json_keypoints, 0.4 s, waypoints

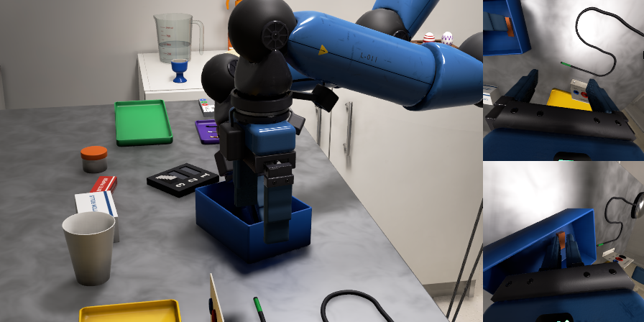R 610 67 31, -8 58 -81, -11 80 58, 15. L 679 229 127, 0 0 -100, 0 100 0, 94. Camera 970 1002 528, -30 -88 -37, -95 33 0
{"right": {"points": [619.3, -2.0, 128.5, 612.1, 53.6, 21.0, 608.1, 81.4, 41.3]}, "left": {"points": [678.7, 228.8, 247.5, 678.6, 285.8, 127.5, 678.6, 171.8, 127.5]}}

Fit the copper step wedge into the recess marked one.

{"right": {"points": [619.9, -4.8, 131.1, 612.6, 50.8, 23.6, 608.6, 78.6, 43.9]}, "left": {"points": [678.6, 228.6, 247.6, 678.6, 285.6, 127.6, 678.5, 171.6, 127.5]}}
